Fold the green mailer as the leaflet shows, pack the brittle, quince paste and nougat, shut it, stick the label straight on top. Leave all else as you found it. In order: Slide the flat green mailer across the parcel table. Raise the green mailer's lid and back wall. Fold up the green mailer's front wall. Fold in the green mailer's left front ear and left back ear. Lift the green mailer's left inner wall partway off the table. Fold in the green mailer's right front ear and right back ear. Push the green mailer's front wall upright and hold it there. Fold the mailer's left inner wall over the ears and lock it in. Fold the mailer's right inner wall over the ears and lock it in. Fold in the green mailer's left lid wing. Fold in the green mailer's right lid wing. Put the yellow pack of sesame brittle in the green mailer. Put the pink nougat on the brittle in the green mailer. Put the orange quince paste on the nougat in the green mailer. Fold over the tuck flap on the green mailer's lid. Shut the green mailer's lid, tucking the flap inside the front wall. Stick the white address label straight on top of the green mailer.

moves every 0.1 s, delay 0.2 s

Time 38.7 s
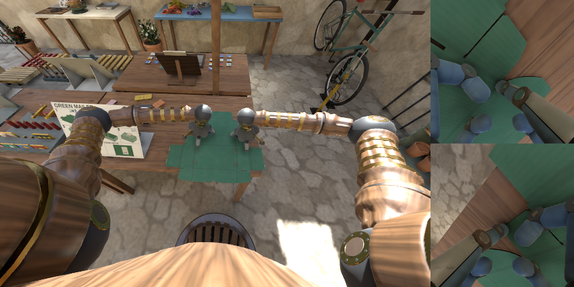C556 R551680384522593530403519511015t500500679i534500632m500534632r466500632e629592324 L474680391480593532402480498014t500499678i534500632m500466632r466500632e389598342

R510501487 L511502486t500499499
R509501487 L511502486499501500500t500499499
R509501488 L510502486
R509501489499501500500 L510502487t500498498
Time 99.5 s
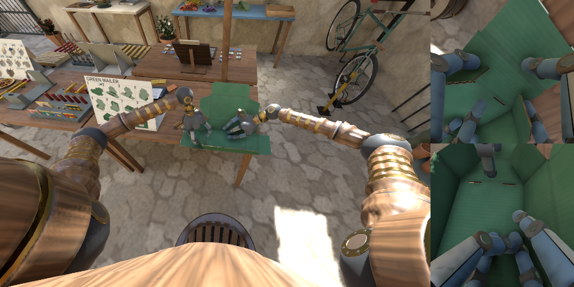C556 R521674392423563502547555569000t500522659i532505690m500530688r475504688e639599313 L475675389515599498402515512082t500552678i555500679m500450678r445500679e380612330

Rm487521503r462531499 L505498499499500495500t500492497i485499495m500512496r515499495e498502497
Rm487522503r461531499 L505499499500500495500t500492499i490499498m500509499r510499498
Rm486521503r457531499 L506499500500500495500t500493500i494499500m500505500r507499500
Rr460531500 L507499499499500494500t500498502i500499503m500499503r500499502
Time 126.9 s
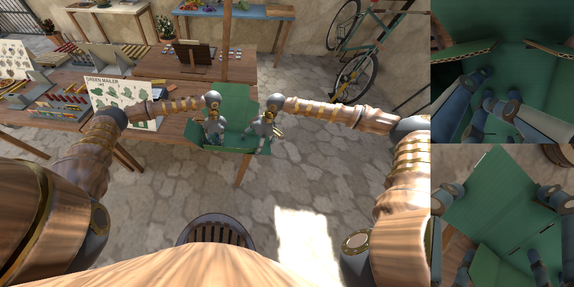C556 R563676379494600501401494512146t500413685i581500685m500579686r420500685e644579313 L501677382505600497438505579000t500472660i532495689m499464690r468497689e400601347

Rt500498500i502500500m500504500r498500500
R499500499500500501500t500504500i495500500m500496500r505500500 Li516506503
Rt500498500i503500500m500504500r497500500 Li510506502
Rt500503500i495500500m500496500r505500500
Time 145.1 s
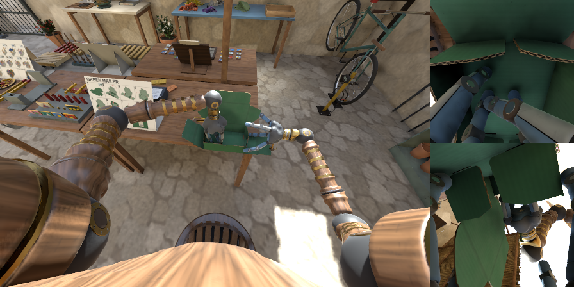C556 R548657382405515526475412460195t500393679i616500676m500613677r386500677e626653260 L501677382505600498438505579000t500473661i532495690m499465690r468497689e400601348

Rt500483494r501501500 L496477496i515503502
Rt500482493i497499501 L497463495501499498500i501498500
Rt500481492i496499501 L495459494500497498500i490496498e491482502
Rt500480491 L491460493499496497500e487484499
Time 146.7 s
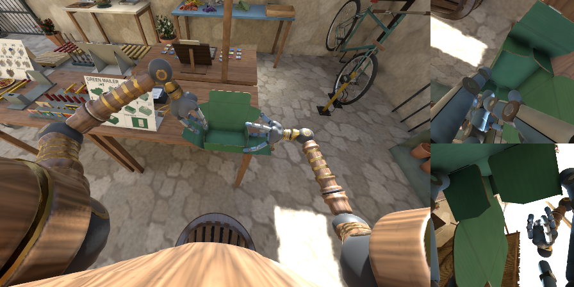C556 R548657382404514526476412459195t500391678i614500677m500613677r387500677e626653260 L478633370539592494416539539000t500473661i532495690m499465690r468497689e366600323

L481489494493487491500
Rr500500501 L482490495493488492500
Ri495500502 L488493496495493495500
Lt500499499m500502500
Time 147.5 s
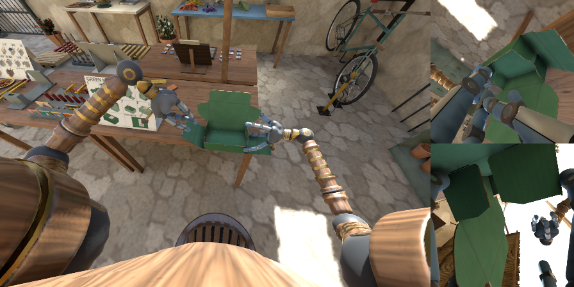C556 R548657382405515526476412459195t500390678i614500677m500613677r385500677e626653260 L467626367557582493419558510000t500472661i532495690m499463691r468497689e357609306

Lt500555527i550502499m500455498r451502500
Lt500594528i577504489m501427489r424503490
Rt500480491 Lt500618506i590505472m501412472r411503473
Lt500611476i563503474m501438474r437502474
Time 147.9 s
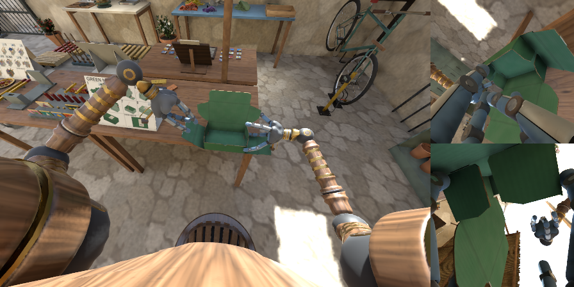C556 R548657382405515526475412459195t500391678i614500677m500613677r387500677e627653260 L467626367557582493419558510017t500490673i545495692m499453692r454497691e357609306

Rt500480490i495500501 Lt500575469i535502480m500465480
Rr499501500 Li516500488m500484488r484500488
Lt500513490i508500494m500492494r492500494
Ri495499502
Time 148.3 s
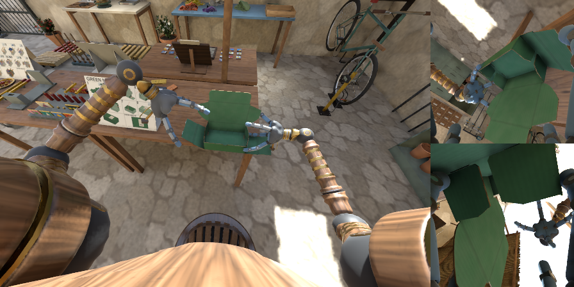C556 R548657382405515526475412459195t500391678i613500677m500613677r387500677e627653260 L467626367557582493419558510195t500624669i630500667m500370667r370500668e357609306

Lt500498502i498500501m500502501r501500500
L498504502500499497500t500495504i496500503m500504503r503500502
Rr501500500 L495509504500498494500t500496503i498500501m500502501r501500500
Rt500480491 L494511505499498493500t500495504i495500502m500505502r505500502
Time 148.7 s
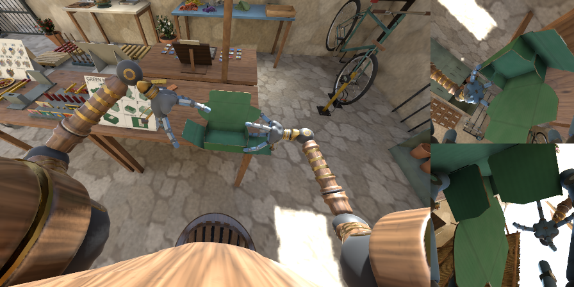C556 R548657382405515526475412459195t500390678i613500676m500613677r386500677e626653260 L467626367557582493419558510195t500636660i637500662m500363662r363500662e357609306

L494511505499498493500r505500502
Ri496500502 L494511505500498493500i495500502m500505502r506500502
Rt500481492 L494510505500497493500t500497503i495500503m500505503r505500503
L494510505500497493500t500496504i495500504m500505504r505500504
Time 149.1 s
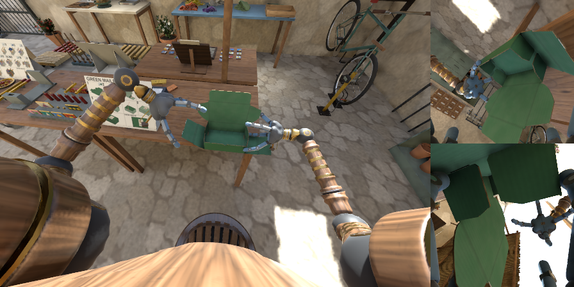C556 R548657382405515526475412459195t500391678i613500677m500613677r387500677e627653260 L464630369565575494425566507195t500630665i632500665m500369665r368500664e358618300

Ri497500502 L494511505500498493500t500494504i493500505m500507505r507500505e504515486
L494511506500498493500t500495504r505500504
L494510505500498494500t500494504i494500504m500506504r507500505
Ri497499501 L494510505500498494500t500492506i495500503m500505503
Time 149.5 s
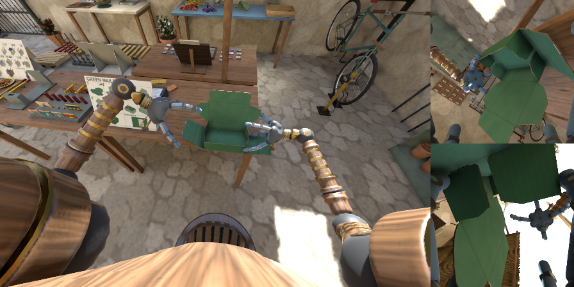C556 R548657382405515526475412459195t500391678i613500677m500613677r387500677e627653260 L462635372574568497433574505195t500626669i626500668m500374669r374500668e359626292

L494511505500498493500t500495503i494500504m500506504r507500504
Rr500499500 L494511505499497493500t500492505m500504503r505500503
L494510505499497493500t500496503i495500504m500505504r507500505
Rt500481491 L494510505500498493500t500492504i491500505m500509505r509500505
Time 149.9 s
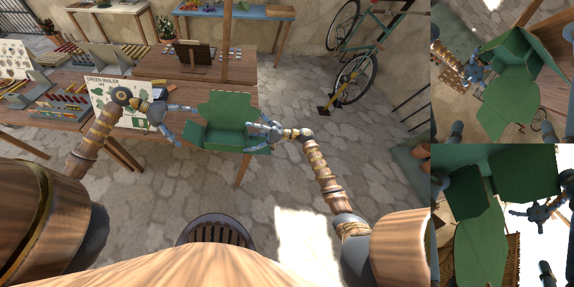C556 R548657382405515526475412459195t500391678i613500677m500613677r387500677e627653260 L459639375580559499441580503195t500618674i620500673m500381673r381500673e362633286

Ri497500500 L494511505500498493500t500499500i493500503m500507503r507500503
L494511506500498493500t500502499i498500501m500502501r503500501
Rr499501500 L494510505500498493500t500498501i496500501m500504501r505500501
L495509505500498494500t500491502i492500501m500508501r506500501e507509493
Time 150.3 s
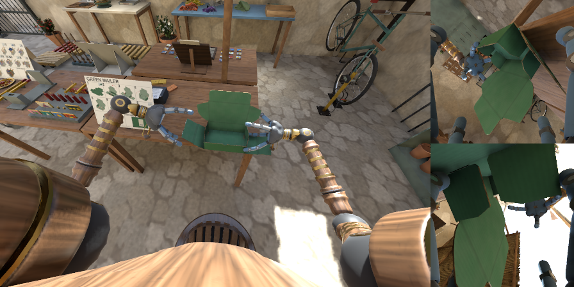C556 R548657382405515526475412459195t500390678i613500677m500613677r387499677e627653260 L457644377587550501450587500195t500611678i612500677m500388678r389500678e367640281

Ri498499501 L497508505500498494500t500488501i490500501m500510501r509500500e506507495
L499505504499499494500t500490501m500506501r505500500
Rr501500501 L501503503499500495500t500491500i494500500m500505500r505500500
L504500502500501496500t500493500i494500500m500505500r505500500
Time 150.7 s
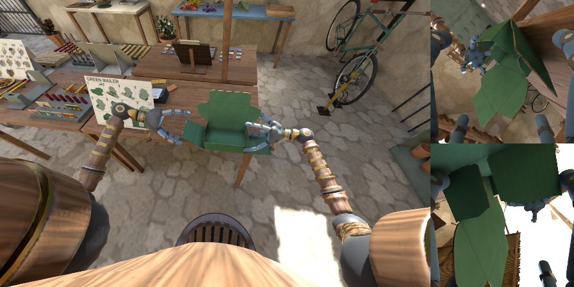C556 R548657382405515526475412459195t500391678i613500676m500613677r385500676e627653260 L454647380591541504459591499189t500604679i604500679m500396679r396500679e371645278

Rr502500501 L506497502500501496500t500494500i494500500m500507500r507500500
L508494501500502496500t500495500i495500500r505500500
Ri498500501 L510493501500502496500t500494500i494500500m500506500r505500500
L510493501500502497500t500494500i494500500r505500500
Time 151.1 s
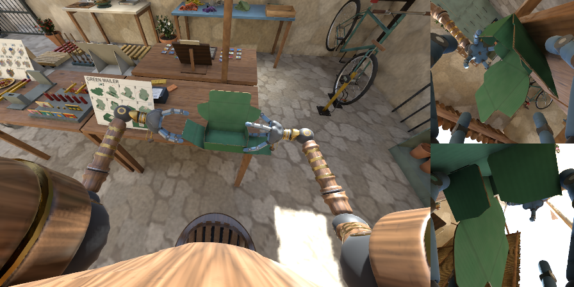C556 R548657382405515526475412460195t500391678i613500676m500613677r385500677e626653260 L456647381594534503466594499172t500595679i597500679m500403679r403500679e373647279

Rr502500500 L509492500500503496500t500494500i494500500m500506500r507500500
L509492499500503495500t500495500i494500500m500505500
L509492499500503495500t500494500i494500500m500506500r506500500
Ri498499502 L509491499500503495500t500494500i494500500m500505500r505500500
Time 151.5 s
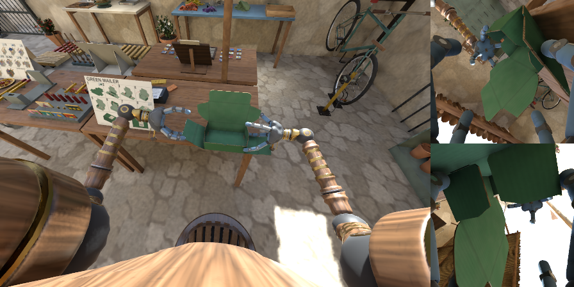C556 R548657382405515526475412460195t500391678i613500677m500613677r387500677e626653260 L460644381596528499472596500159t500588679i590500679m500409679r409500679e375647282

Rr499500500 L508491499500503495500t500494500i494500500m500507500r507500500
L508492498500504495500t500494500i494500500m500505500
Rt500482492 L509492498500504495500t500494500i494500500m500507500r507500500
L509492499499503494500t500494500i494500500e504501506
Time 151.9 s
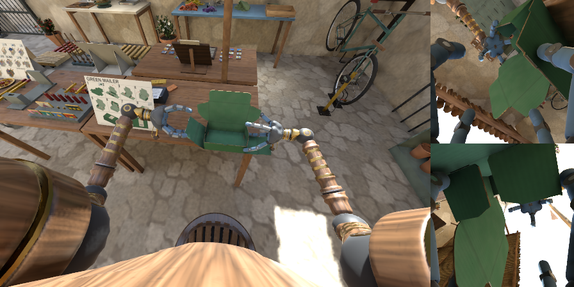C556 R548657382405515526475412460195t500391678i614500677m500613677r388500677e626653260 L463640381598521494479598501146t500581679i583500679m500415679r416500679e377648285

L510494498499502494500t500494500i494500500m500507500r507500500e505502504
L511495498500501495500t500494500i494500500
Ri497499500 L512496498500501495500t500507500i494500500m500507500r507500500
L512497498499501494500t500508500i495500500
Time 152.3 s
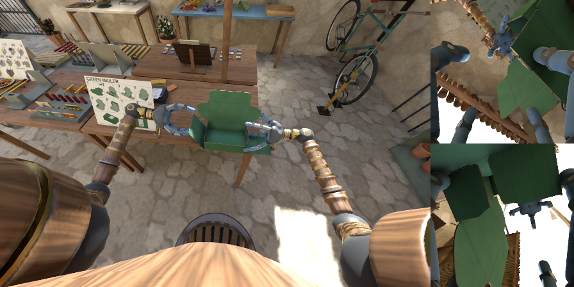C556 R548657382405515526475412460195t500391678i614500677m500613677r386500677e627653260 L467637380599513489487599501133t500574679i576500678m500422679r423500679e379648287

L513498498499500494500i495500500m500507500r507500500
L514499498499500495500i495500500
L513500498498500495500i493500500m500507500r507500500
L511503499496499495500i495500500m500510500
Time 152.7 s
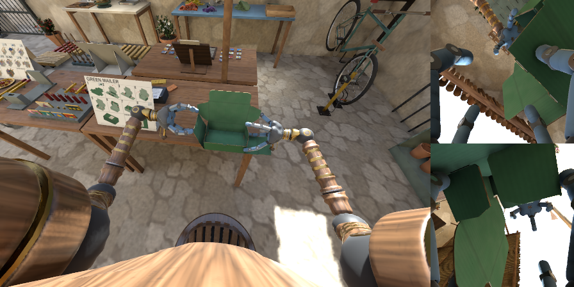C556 R548657382405515526475412460195t500391678i613500677m500613677r386500677e626653260 L472635380599505488495600500132t500580679i570500678m500429679r429500679e384652287

Ri499499501r500501500 L509506500494498496500i494500500m500507500r507500500
L507509502492497497500i495500500m500505500e507506494
L505512503490497497500i494500500m500505500r507500500e506506494
L503515503487497497500i490500500m500505500e507507492
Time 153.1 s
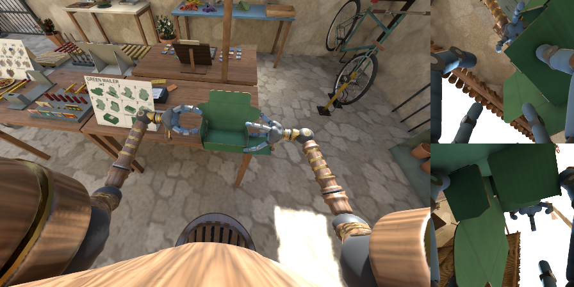C556 R548657382405515526475412460195t500391678i613500677m500613677r386500677e626653260 L477636379599498490502600495123t500580679i564500679m500438679r436500679e389655286

L502517504485496498500i494500500m500507500r507500500e507507491
L501518504484496500500i490500500e505505492
Rr500499500 L502518504484497500500i494500500m500507500r507500500e503503495
L502516505484499501500
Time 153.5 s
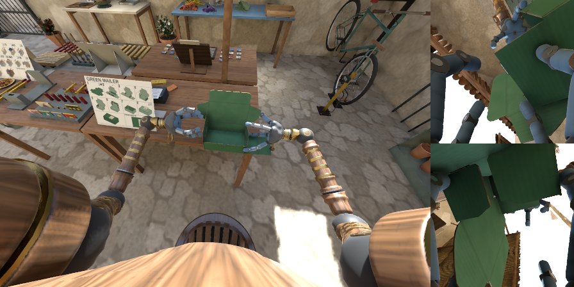C556 R548657382405515526475412460195t500391678i614500677m500613677r386501677e626653260 L478643382600492496506597476117t500580679i555500679m500443679r443500679e391658282

L502514504483501502500i496500500m500507500r506500500
Ri499500500 L503512504483502503500i496500500r505500500
L503511504483503504500i496500500m500505500r505500500
L504511503485504505500i496500500m500505500r505500500
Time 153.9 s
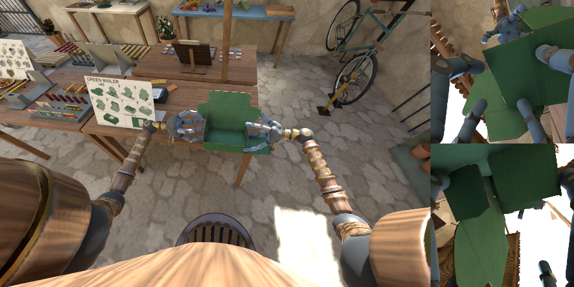C556 R548657382405515526475412459195t500391678i614500677m500613677r386500677e626653260 L479650384600493499505588452110t500579679i549500679m500450679r449500679e391658282

L504512503487504506500i496500500m500505500r505500500e488487517
L504513502492503509500i496500500m500505500r505500500
L505515502496503512500t500497500m500503499r503500499
L506515501499503514500t500488500i489500496m500512496r512500496
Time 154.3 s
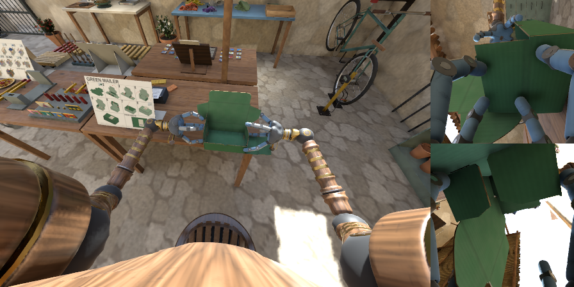C556 R548657382405515526475412459195t500391678i614500677m500613677r386500677e626653260 L480655385600500494496574433104t500580679i545500679m500456679r455500679e387653288

Rr500501500 L506515500501502515500t500479498i478500491m500523490r522500491
L505512500502501517500t500474496i470500486m500530486r530500486
L505509499502501517500t500477495i476500489e483479514
L504506499502501515500t500482496i488500495m500511495r512500494
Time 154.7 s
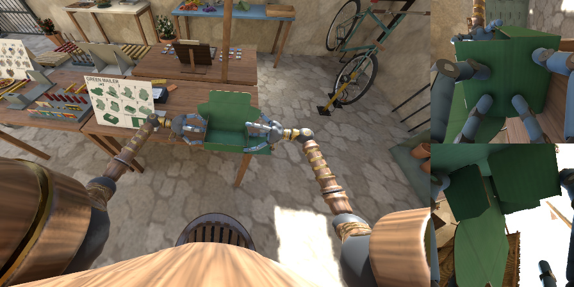C556 R548657382405515526475412459195t500391678i614500677m500613677r386500677e626653260 L482663386598519489479569431082t500569679i534500675m500467675r467500675e382647294

L502505499502500512500t500489498i499500502m500500502r501500502
L500505499501500508500i503500504m500496504r497500504
L499506500500500505500t500495500i502500502m500498502r498500502
L500507500t500498500i503500502m500497502r498500501
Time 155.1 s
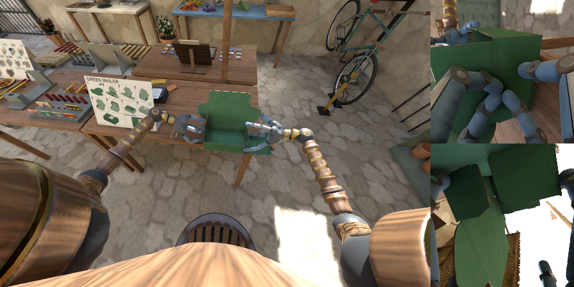C556 R548657382405515526475412459195t500391678i614500677m500613677r386500677e626653260 L483667386591540489463565433037t500544674i513500666m500487666r487500666e376640299

L500506500t500501501i506500503m500494503r495500502
L500506499t500505502i509500505m500491505r492500504
L500506499t500506502i511500505m500489505r491500504
Rr500499500 L501505499t500506502i510500505m500490505r492500504
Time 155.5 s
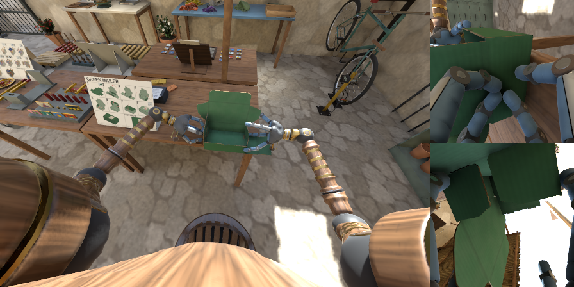C556 R548657382405515526475412459195t500391678i614500677m500613677r386500677e626653260 L483670386589544489460563433035t500540674i515500668m500485668r484500669e376639299

Lt500502501i506501504m500493504r497500502
Lt500497500i500501501m500499501r503500499
Lt500493498i496501498m500504498r508500495
Lr508500496
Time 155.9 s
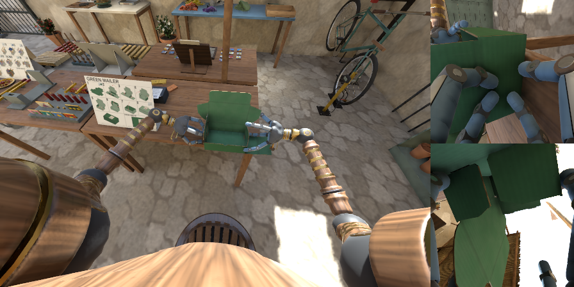C556 R548657382405515526475412459195t500391678i614500677m500613677r386500677e627653260 L482672386589544489461563433048t500547676i521499671m500479671r475500673e376640299

Lt500498499i499500499m500501500r503500498
Ri498500501r500501500 Lt500507504i525500509m500475510r477500509
L502497499500500499500t500501504i530499511m500469511
L504495499500500497500t500500503i534499511m500464511
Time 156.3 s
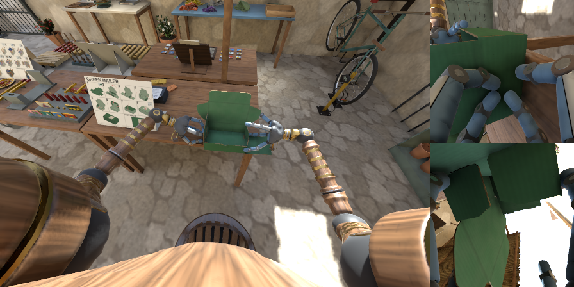C556 R548657382405515526475412459195t500391678i614500677m500613677r386499677e626653260 L482672386589544489460563433038t500541674i518500669m500483669r482500669e376640299

L506495499500500496500t500497501i528500507m499470508r491500502
L507495498500500496500i522500505m499474506
L508497498i517500504m498477506
Ri497499501 Lm498479505
